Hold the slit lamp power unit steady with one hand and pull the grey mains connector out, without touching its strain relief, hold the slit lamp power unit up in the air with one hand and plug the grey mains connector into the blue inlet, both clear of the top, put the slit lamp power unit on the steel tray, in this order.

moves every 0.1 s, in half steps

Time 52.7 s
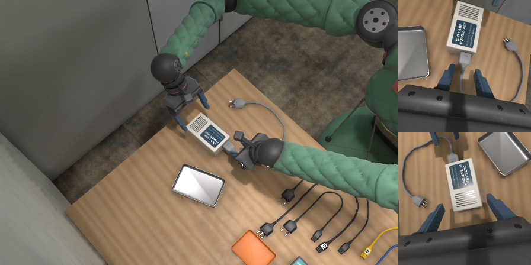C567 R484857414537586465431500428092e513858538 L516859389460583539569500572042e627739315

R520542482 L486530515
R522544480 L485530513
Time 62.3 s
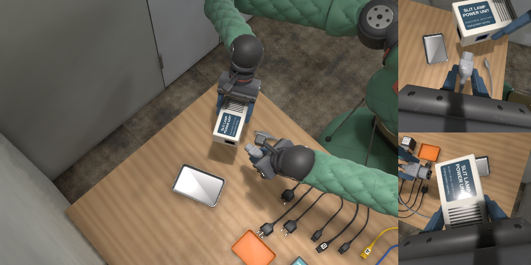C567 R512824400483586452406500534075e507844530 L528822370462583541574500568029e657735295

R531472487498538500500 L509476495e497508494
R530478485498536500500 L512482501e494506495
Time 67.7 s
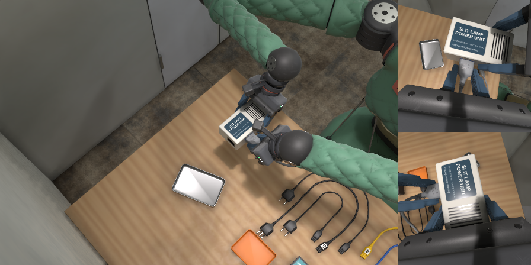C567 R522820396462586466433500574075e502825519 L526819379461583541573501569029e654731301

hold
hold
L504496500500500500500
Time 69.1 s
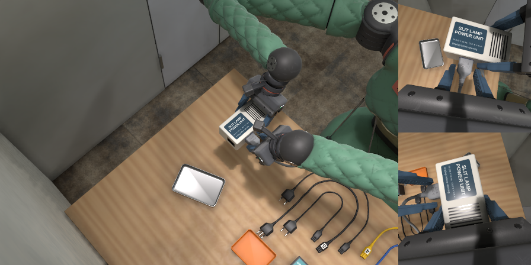C567 R523820395462586466433500574075e502825519 L527818378462583541573501568040e655732300

L520462484
R502496496500502502500 L526452478
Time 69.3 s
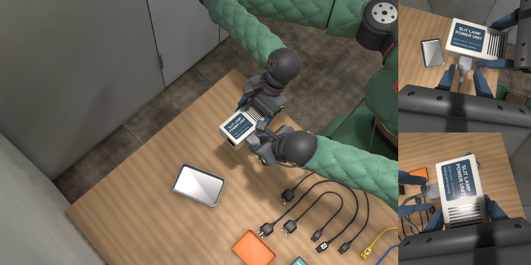C567 R522820395462586466433500574075e502825519 L528814376462583541573500568040e658731299

R497500494498508502500 L531446475
R485512484498516502500 L535448475
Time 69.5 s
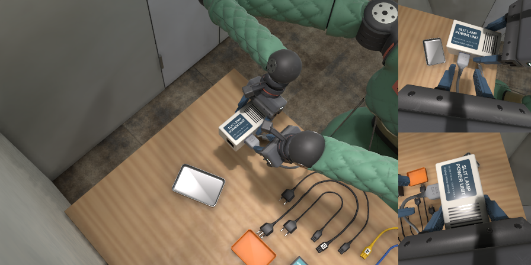C567 R522821394461586467435500576075e501825518 L531809374462583541573501568040e663731297

R476522476498524500500e494498477 L536454477e532502485
R469534467500530500500e493486471 L536464479e527502487
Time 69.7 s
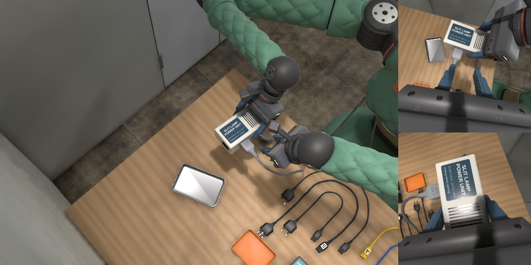C567 R519825392459586470442500581075e501825516 L535804371462583541573501568040e668730296

R465538464500536502500e491478467 L538466482e528504485
R464540462500538502500e492480461 L540468484e526506482
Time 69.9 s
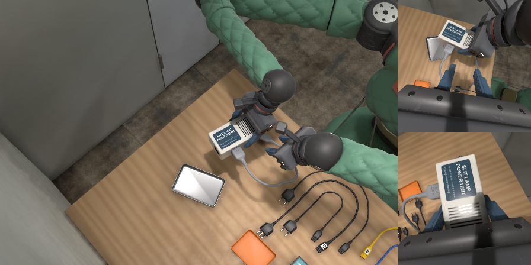C567 R516828389456586475450500587075e500823512 L538801370461583541573501568040e673730294

R464540462498538502500e492476457 L540466484502502500500e528508483
R464542462498540502500e492470457 L540466484
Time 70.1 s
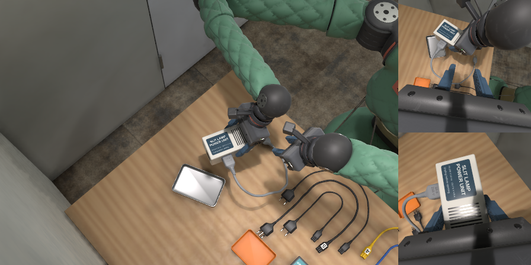C567 R510835384452586483467500594075e499820508 L543797368462583541574500568040e678729293

R466542462498540502500e495460451 L540468484
R466540462500538504500e493470447 L540468486
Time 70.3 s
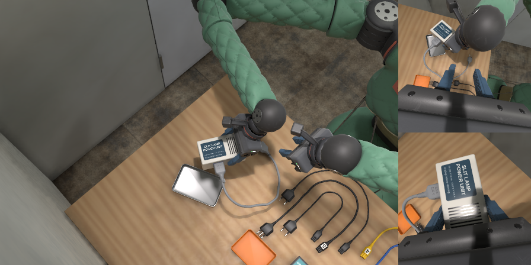C567 R506841380450586490481500598075e498815503 L546794366462582542574500567040e682729292

R464542462500538504500e496468439 L540468484
R464540462500540502500e498456436 L538468486500502498500
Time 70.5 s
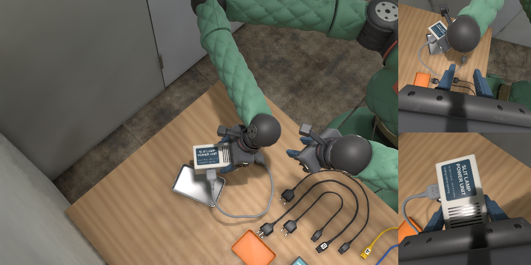C567 R502846375449586498495500600075e498812497 L550791364462583542574500567040e687729291

R465540464500540502500e499466434 L536472485
R468538463498538502500e499474434 L527478489
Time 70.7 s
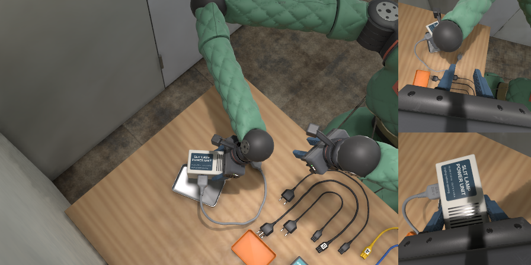C567 R497852372449586506511499599075e498808491 L554788363463583542574499567040e691730290

R469536465498536502500e501478432 L521484492
R471532469500532504500e503478432 L512490497
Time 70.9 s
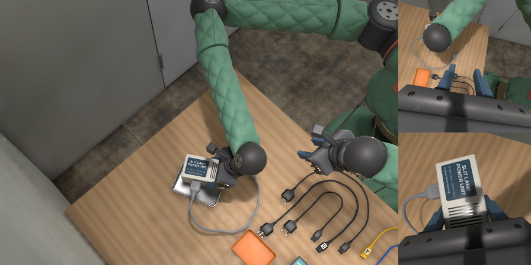C567 R494857368451586512525500597075e498805485 L556787362463583542574499567040e693730289

R477526474500526504500e504480440
R486514481500518502500e503490454
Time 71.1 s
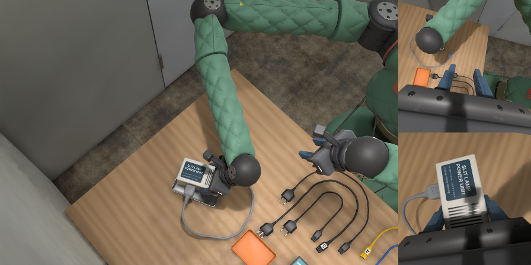C567 R490861365452586517534500594075e498803480 L556786361463583542574499567040e693730289

R493506489500512502500e501500466
R498496496500506502500
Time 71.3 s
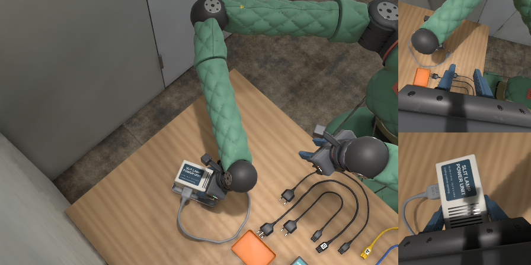C567 R489862363453586519538500592075e498803477 L556787361463583542574499567040e693730289

L504496500
hold
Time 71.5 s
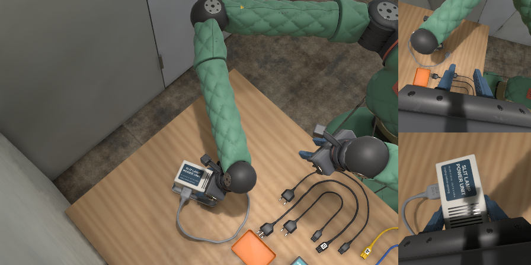C567 R489863363453586520540500592075e499802477 L557786362463583542574499567040e693730289

R502492500502500502500
R502494500
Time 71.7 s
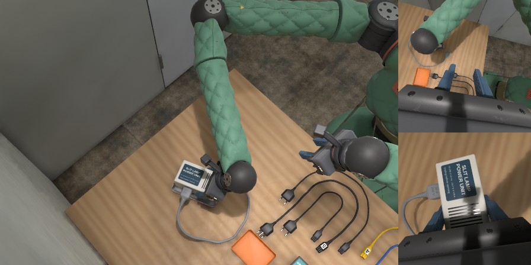C567 R489862363453586520540500592075e499802477 L557786361463583542574499567040e694730289

R502498500502500504500
R502504500
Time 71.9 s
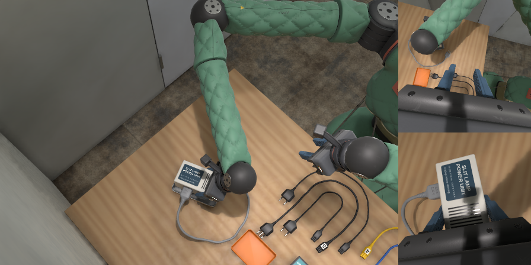C567 R489863363453586521540500592075e498803476 L557786361463583542574499567040e693730289

R502510500504498504500
R502516500504498504500
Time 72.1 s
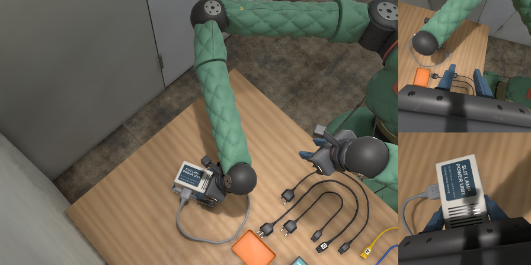C567 R489865363452585521539499592075e498803476 L557786361463583542574499567040e693730289

R502516498
R504512500
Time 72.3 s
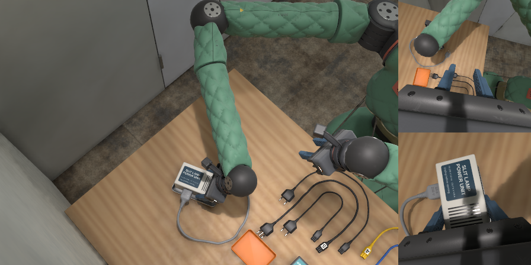C567 R489868363451585521539499592075e498805475 L557786361463583542574499567040e693730289

R504506500
R502500500
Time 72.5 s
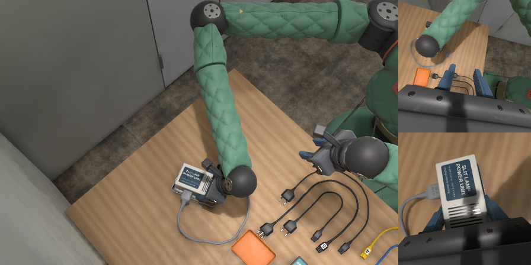C567 R489869363451585521539499592075e498805475 L556786361463583542574499567040e693730289

hold
hold
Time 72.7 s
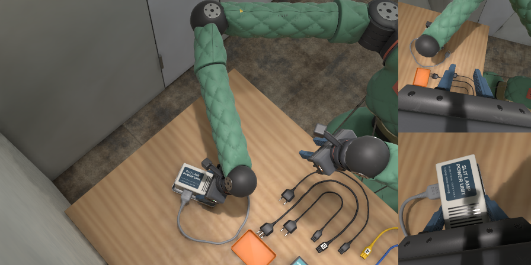C567 R489869363451585521539500592075e498806475 L557786362463583542574499567040e693730289

hold
R502494500500500502500
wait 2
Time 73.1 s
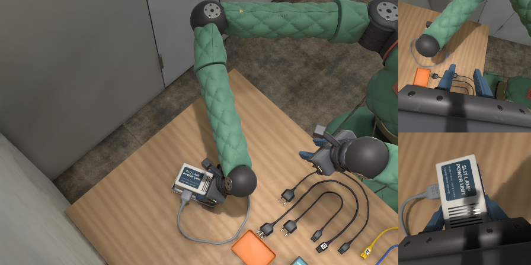C567 R489869363451585521539500592075e498806476 L557786361463583542574499567040e693730289

hold
R502498500500500500521
R502500500502500500500
